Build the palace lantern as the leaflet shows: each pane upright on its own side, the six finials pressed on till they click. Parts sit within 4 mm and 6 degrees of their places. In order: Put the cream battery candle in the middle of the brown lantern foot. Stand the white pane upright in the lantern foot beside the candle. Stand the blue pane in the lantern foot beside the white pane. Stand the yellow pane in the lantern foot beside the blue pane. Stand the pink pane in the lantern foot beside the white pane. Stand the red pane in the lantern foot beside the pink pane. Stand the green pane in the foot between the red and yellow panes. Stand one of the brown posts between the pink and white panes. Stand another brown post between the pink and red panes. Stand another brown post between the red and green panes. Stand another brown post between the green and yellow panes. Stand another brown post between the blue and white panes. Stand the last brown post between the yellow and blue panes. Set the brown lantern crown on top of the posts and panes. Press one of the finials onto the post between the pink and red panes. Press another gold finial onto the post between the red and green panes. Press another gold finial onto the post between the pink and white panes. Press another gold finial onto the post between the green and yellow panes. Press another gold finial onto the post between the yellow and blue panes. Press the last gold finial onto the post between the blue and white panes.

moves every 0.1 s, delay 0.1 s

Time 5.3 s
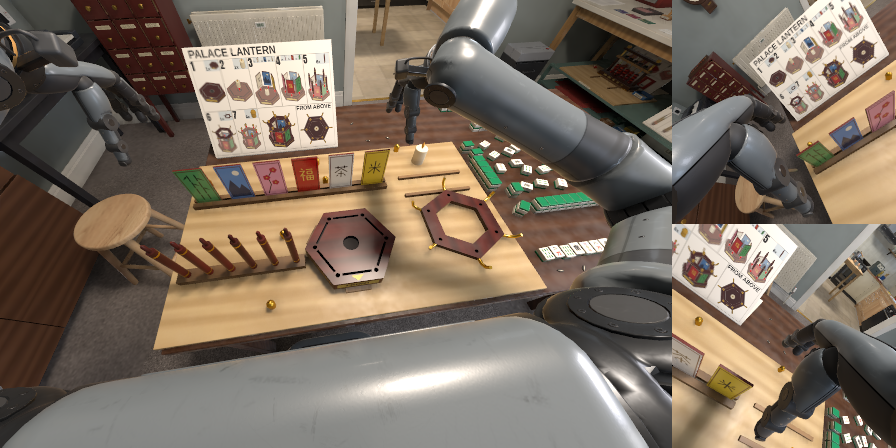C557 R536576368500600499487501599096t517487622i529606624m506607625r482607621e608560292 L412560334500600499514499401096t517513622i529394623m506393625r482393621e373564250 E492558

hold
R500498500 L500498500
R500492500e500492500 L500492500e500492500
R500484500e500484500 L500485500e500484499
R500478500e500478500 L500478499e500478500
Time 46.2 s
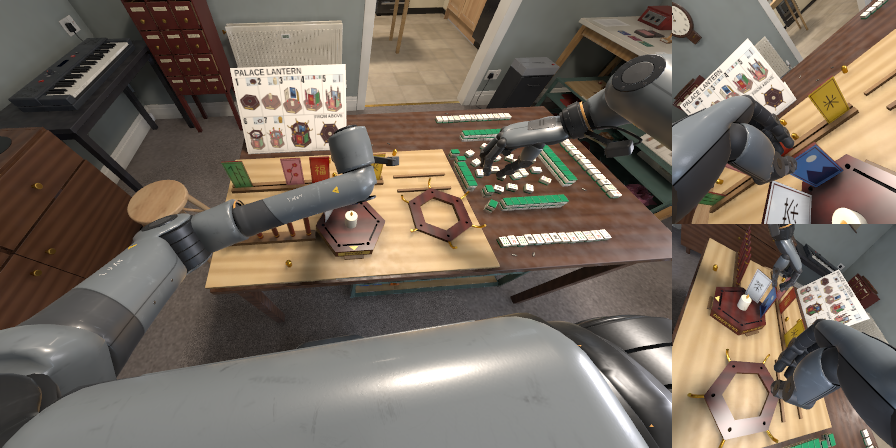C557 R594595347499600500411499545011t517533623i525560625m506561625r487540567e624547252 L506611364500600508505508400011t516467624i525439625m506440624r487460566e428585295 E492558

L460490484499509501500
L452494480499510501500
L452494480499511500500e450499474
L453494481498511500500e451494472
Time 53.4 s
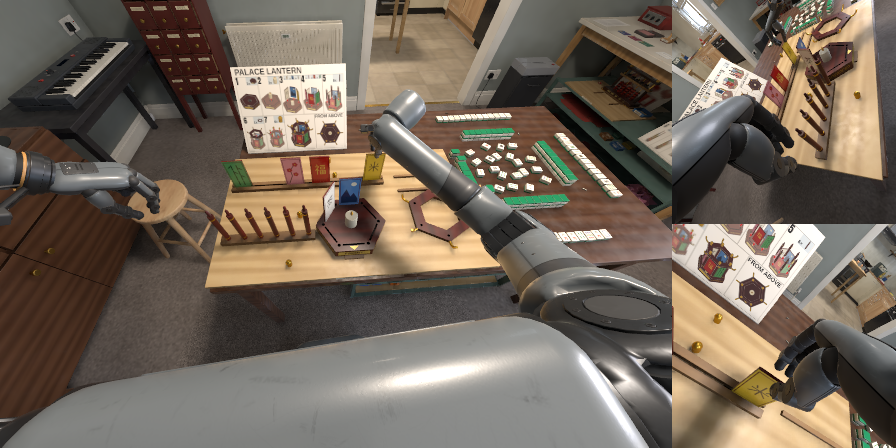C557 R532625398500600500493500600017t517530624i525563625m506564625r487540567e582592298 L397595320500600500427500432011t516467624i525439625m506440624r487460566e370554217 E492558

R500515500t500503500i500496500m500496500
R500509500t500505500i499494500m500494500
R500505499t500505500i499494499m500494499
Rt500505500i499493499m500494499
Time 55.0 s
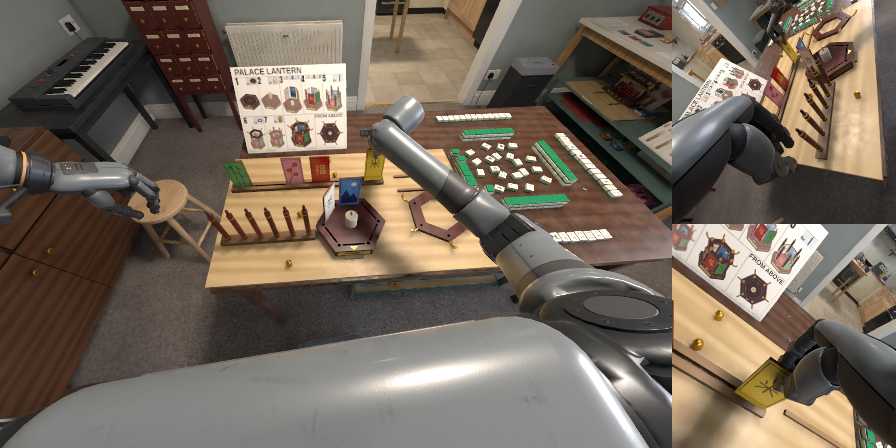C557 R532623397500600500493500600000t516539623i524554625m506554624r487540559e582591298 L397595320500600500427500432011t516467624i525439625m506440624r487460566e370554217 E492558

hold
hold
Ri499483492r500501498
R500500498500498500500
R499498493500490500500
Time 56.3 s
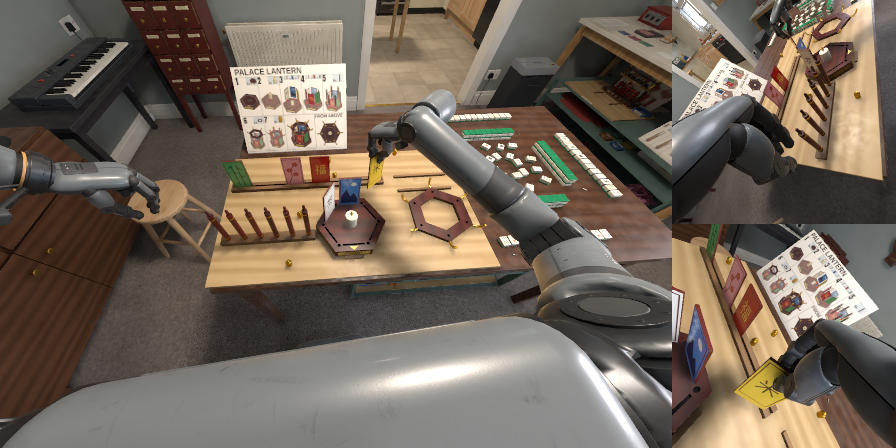C557 R530617382498600502425497566000t516539623i524554625m506554624r487542556e597585291 L397595320500600500427500432011t516467624i525439625m506440624r487460566e370554217 E492558

R498493478501468500500
R498493478501468500500
R498493478500468501500
R499494478500469501500
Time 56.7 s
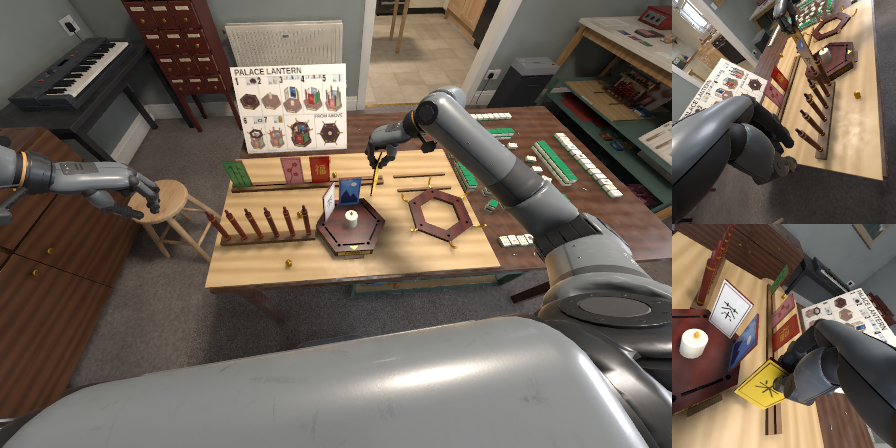C557 R529614372496600503403495525000t516539623i524554625m506554624r487542556e598582292 L397595320500600500427500432011t516467624i525439625m506440624r487460566e370554217 E492558

R499494477500468500500
R498493478501468500500
R498494478500468500500t506530486r500501500
R498497478500469500500
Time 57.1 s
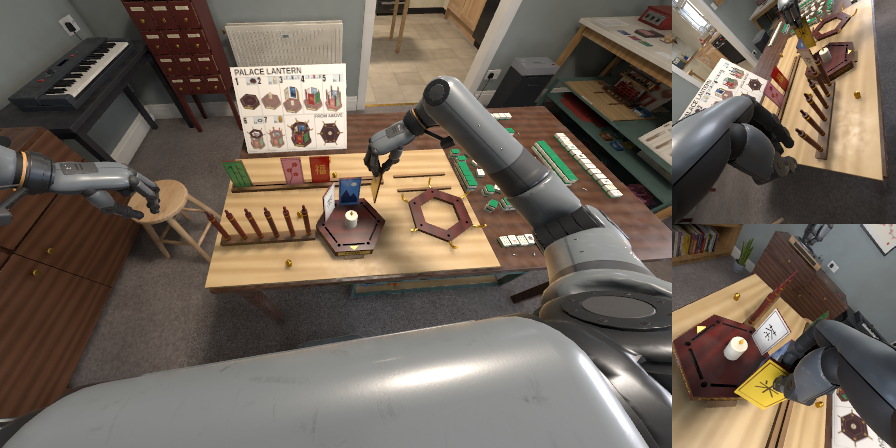C557 R528612363494600503403494478000t516539623i524554625m506554624r487542556e596580296 L397595320500600500427500432011t516467624i525439625m506440624r487460566e370554217 E492558

R498502480500471500500
R498510486500479500500
R499517492500487499500
R500513496
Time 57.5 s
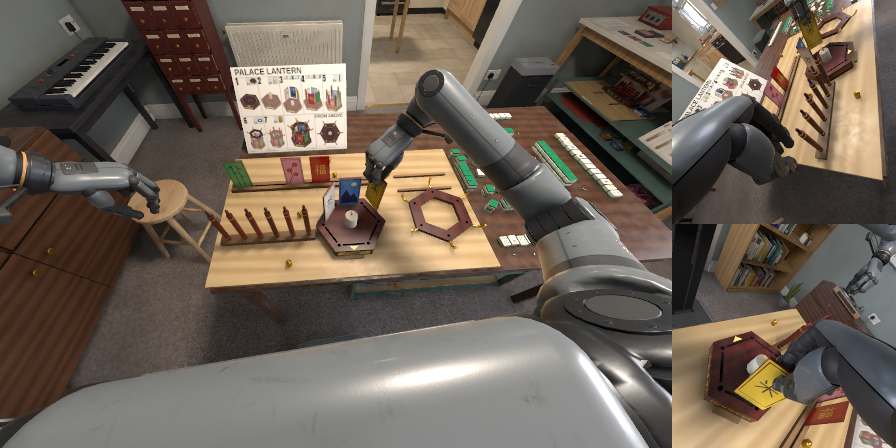C557 R528614356493600501417494445000t517538623i524554625m506553624r486543556e594581298 L397595320500600500427500432011t516467624i525439625m506440624r487460566e370554217 E492558

hold
hold
hold
R500502499500499501500
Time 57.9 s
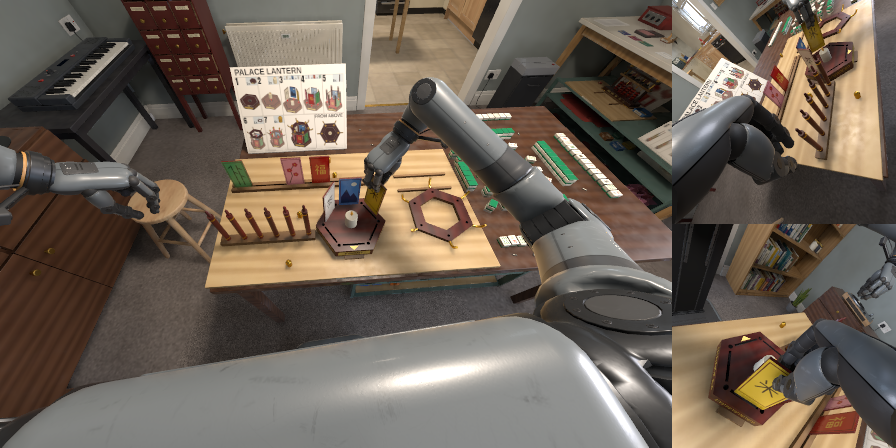C557 R528616355493600501418495443000t517538623i524554625m506553624r486543556e594581298 L397595320500600500427500432011t516467624i525439625m506440624r487460566e370554218 E492558

R500505498499498501500
R500506498
R501506499
R501506499
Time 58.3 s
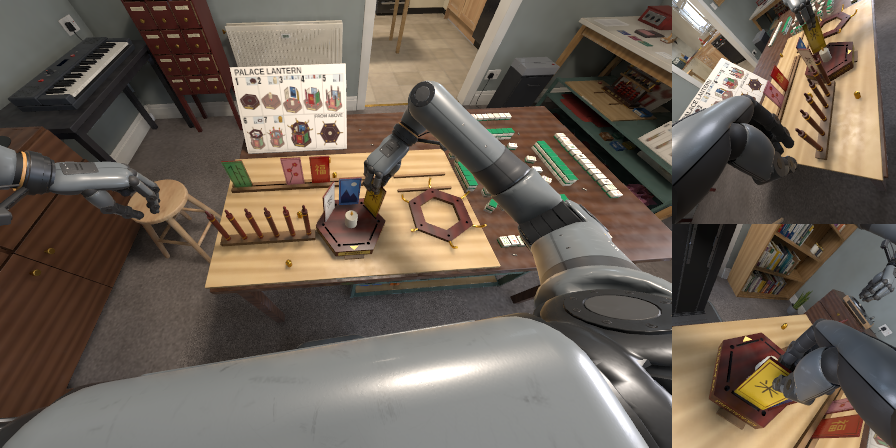C557 R528618354492600500419494441000t517538623i524554625m506553624r486543556e593582297 L397595320500600500427500432011t516467624i525439625m506440624r487460566e370554217 E492558

R500506499
R500504499
R501503499
R500503501499500499500
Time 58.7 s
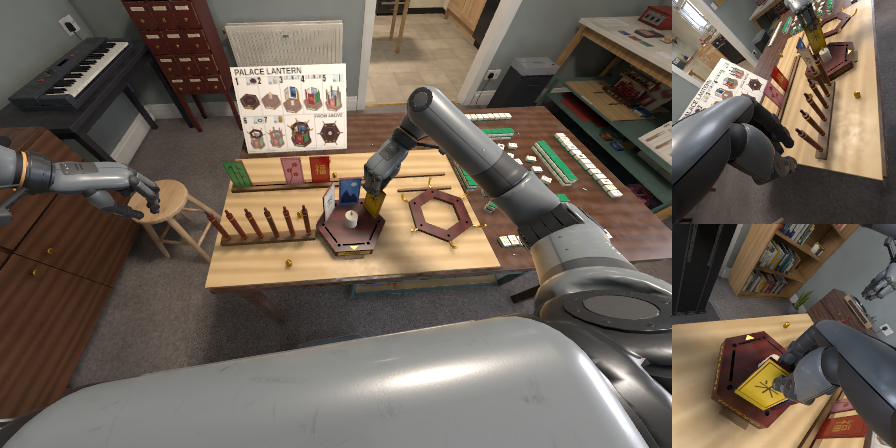C557 R528621354492600500419494441000t517538623i524554625m506553624r486543556e593582297 L397595320500600500427500432011t516467624i525439625m506440624r487460566e370554217 E492558

R498504503498500498500
R498502503498500499500
hold
Rt505529486i499482491m500486492
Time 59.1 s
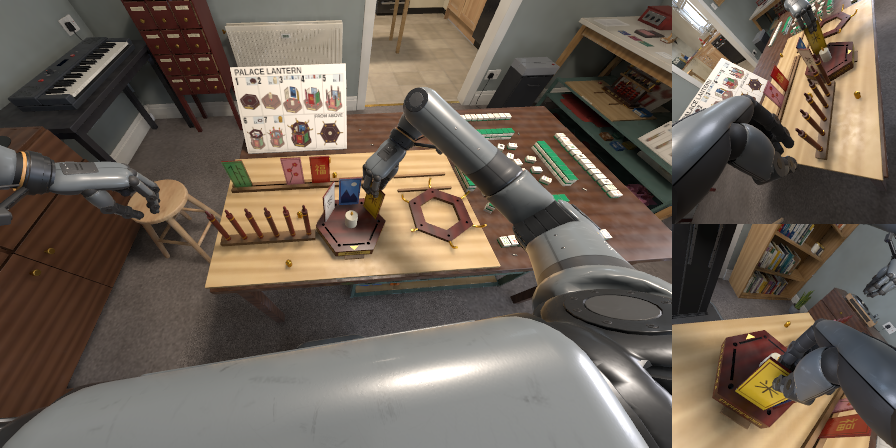C557 R527622355494600497419493441000t517538623i524554625m506553624r486543556e592582298 L397595320500600500427500432011t516467624i525439625m506440624r487460566e370554217 E492558

hold
R500500500t505527488i499484493m500488493
R499502503497500499500t504522491i499487494m500490494
R498504506495500498500t504518493i499489495m500492495
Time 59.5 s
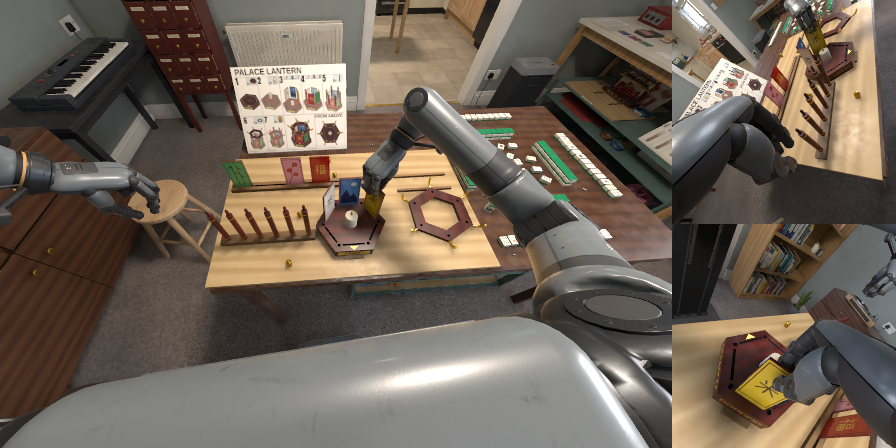C557 R527622355494600496419493441000t517538623i524554625m506553624r486543556e591582299 L397595320500600500427500432011t516467624i525439625m506440624r487460566e370554218 E492558

R498504504497500498500t503516494i499490495m500493496
R499503501t502511496i499492497m500495497
Rt500504499i500497499m500498499
Rt500499500i500500501m500501500
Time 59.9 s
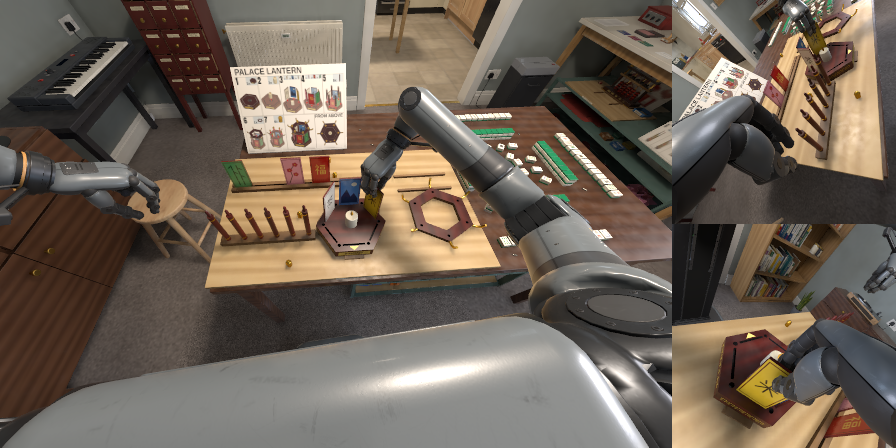C557 R527623356496600493419493442001t517537623i524555625m506554624r486543556e589582301 L397595320500600500427500432011t516467624i525439625m506440624r487460566e370554217 E492558

R500500500t500499500i500501500
Rt500499500i500501500m500501500
Rt500498500i500502500m500502500
Rt500497500i500504500m500504500
Rm500503500
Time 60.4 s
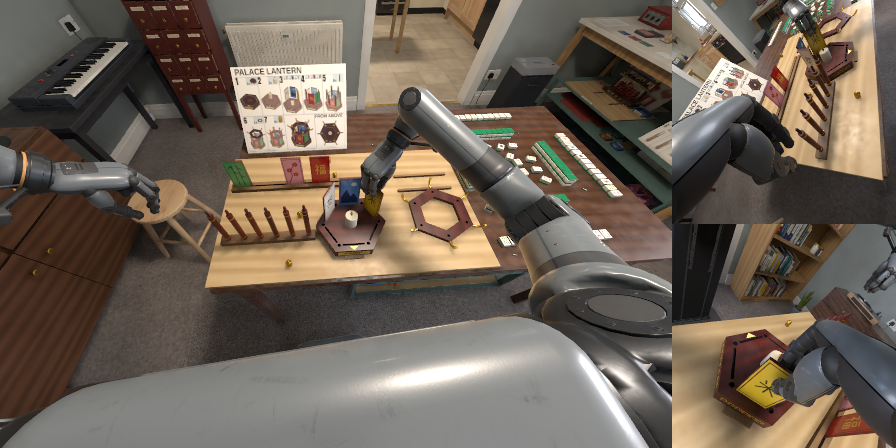C557 R527623356496600493419493442006t517535623i524557625m506557624r486543556e589582301 L397595320500600500427500432011t516467624i525439625m506440624r487460566e370554217 E492558

Rt500499500i500503500m500503500r500498504
Rr500499505
Rr500499505
Rr500499506
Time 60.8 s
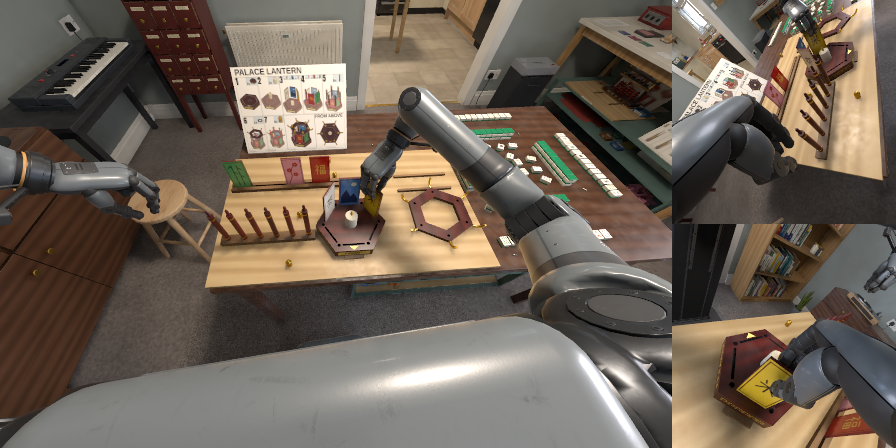C557 R527623356496600493419493442011t517533623i525560625m506560624r487541561e589582301 L397595320500600500427500432011t516467624i525439625m506440624r487460566e370554217 E492558

hold
Rr500499504
hold
R500499500r500500501
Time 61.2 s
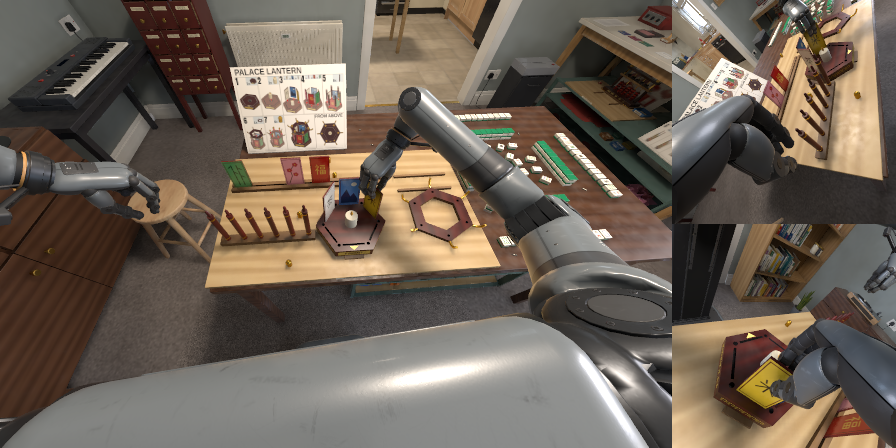C557 R527623356496600493419493442011t517533623i525560625m506560624r487540567e589582301 L397595320500600500427500432011t516467624i525439625m506440624r487460566e370554217 E492558

R500496500
R500493500
R500489500
R500485499
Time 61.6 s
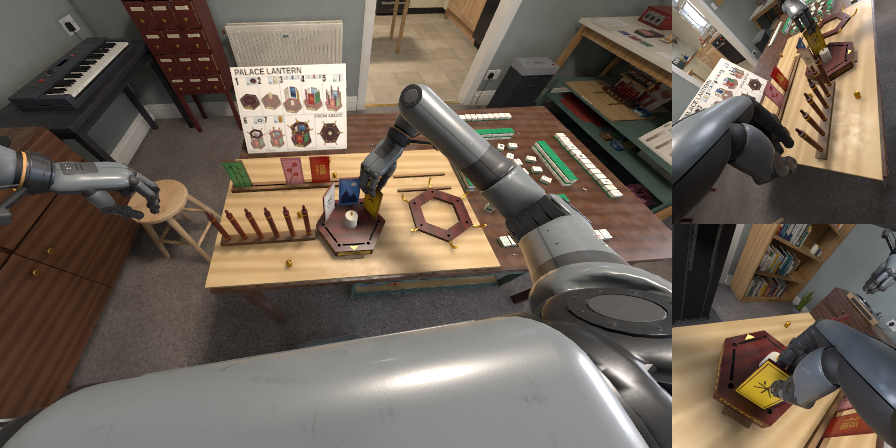C557 R527621356496600493419493442011t517533623i525560625m506560624r487540567e589581301 L397595320500600500427500432011t516467624i525439625m506440624r487460566e370554217 E492558

R500481499
R501477500
R504475499500502500500
R510476499500505500500
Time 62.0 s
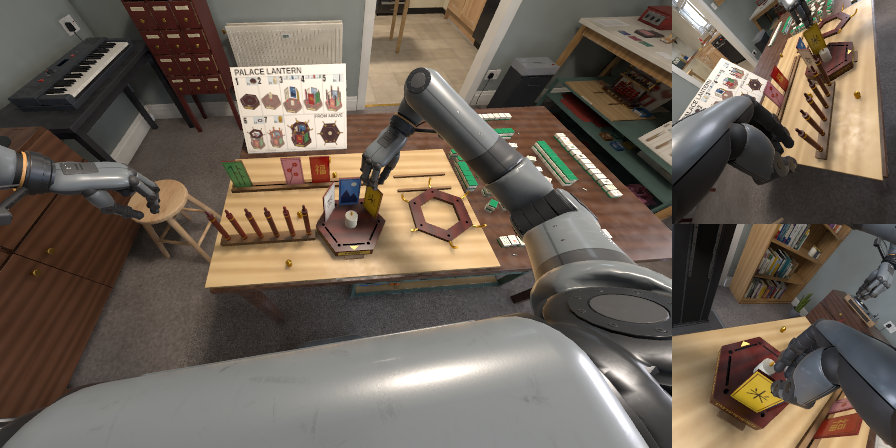C557 R527611356496600494418493443011t517533623i525560625m506560624r487540567e591578302 L397595320500600500427500432011t516467624i525439625m506440624r487460566e370554217 E492558

R525482497500511499500e523490486
R539487495500518499500
R546491493500521499500
R546492493500521499500
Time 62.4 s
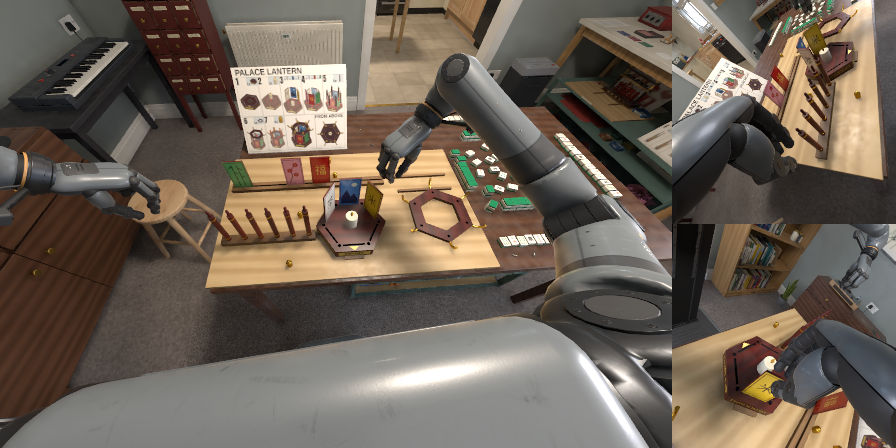C557 R542605354496600495407495463011t517533623i525560625m506560624r487540567e603575292 L397595320500600500427500432011t516467624i525439625m506440624r487460566e370554217 E492558

R545491494501521499500
R544491495501521499500
R544491495500521499500
R545491494500521499500
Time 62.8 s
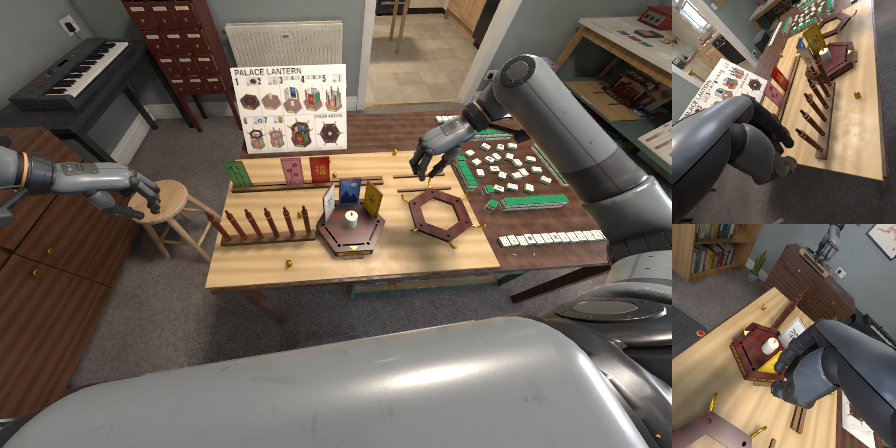C557 R561601352497600497400496494011t517533623i525560625m506560624r487540567e615570276 L397595320500600500427500432011t516467624i525439625m506440624r487460566e370554217 E492558

R545492494501520498500
R545492494501520498500
R544491494500521499500
R543491495500521499500
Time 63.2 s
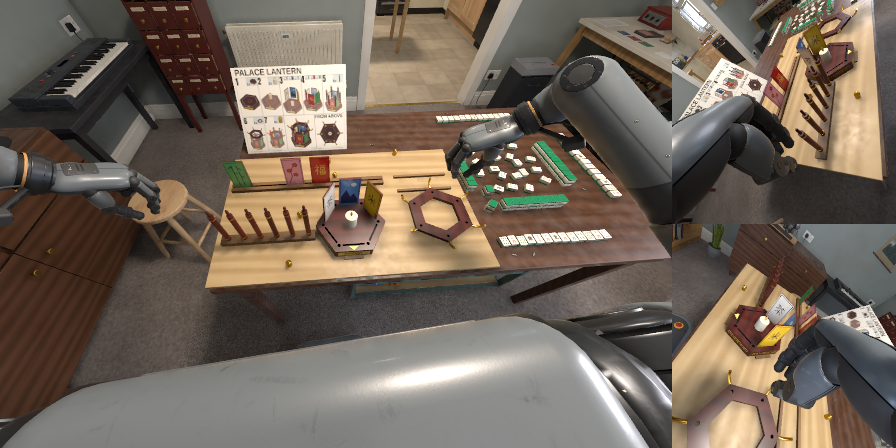C557 R581597349498600499403498525011t517533623i525560625m506560624r487540567e621565261 L397595320500600500427500432011t516467624i525439625m506440624r487460566e370554217 E492558

R538493496501518498500e506494475
R531494496500514498500
R517496498500508499500
R505499499
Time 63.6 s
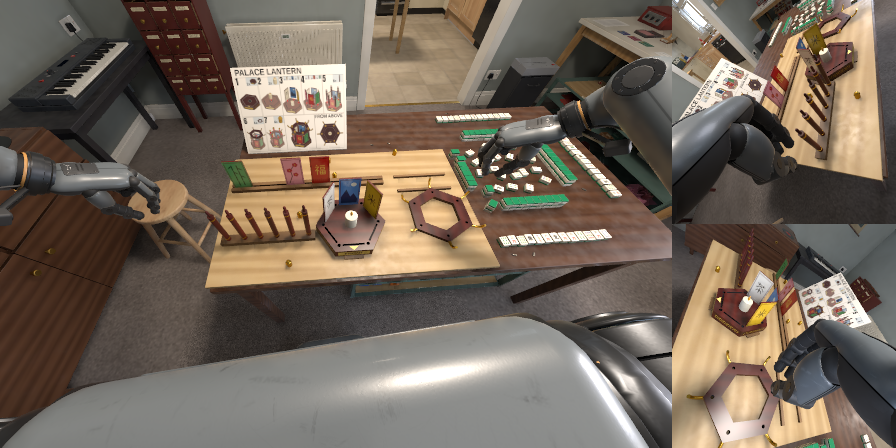C557 R594595347499600501411499545011t517533623i525560625m506560624r487540567e623564253 L397595320500600500427500432011t516467624i525439625m506440624r487460566e370554218 E492558

R500501500
hold
hold
L499501501
L497504505501498500500e500507500
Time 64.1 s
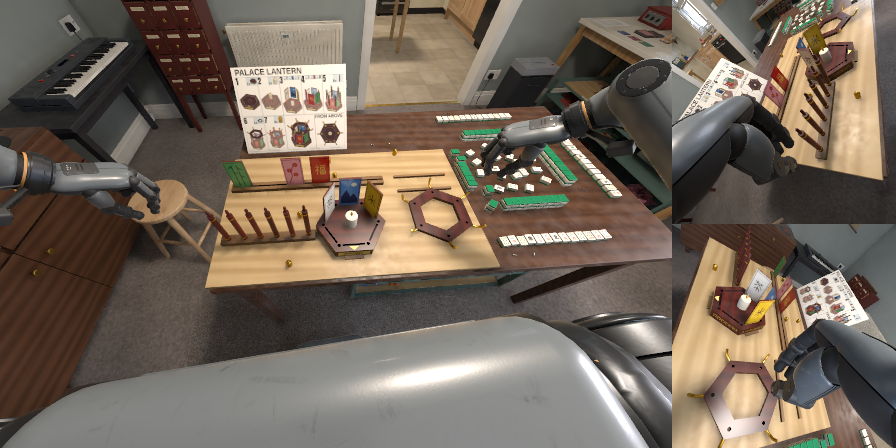C557 R594595347500600501411500545011t517533623i525560625m506560624r487540567e623564253 L397595320500600500427500432011t516467624i525439625m506440624r487460566e370554218 E492558

L494508510503495500500e501516501
L492512515504494500500e502524505
L493517521505493500500e504531509
L498521527506492500500e507538513
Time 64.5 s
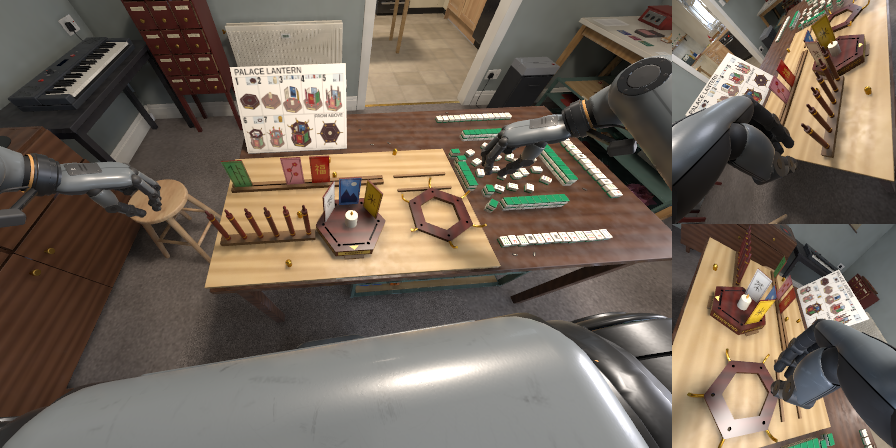C557 R594594347500600501411500545011t517533623i525560625m506560624r487540567e623563253 L394599325500600504432503427011t516467624i525439625m506440624r487460566e371563220 E492558

L506524534507492499500e510542519
L516525541508493499500e513544526
L530524548509495499500e518546534
L546520554510496500500e524545542
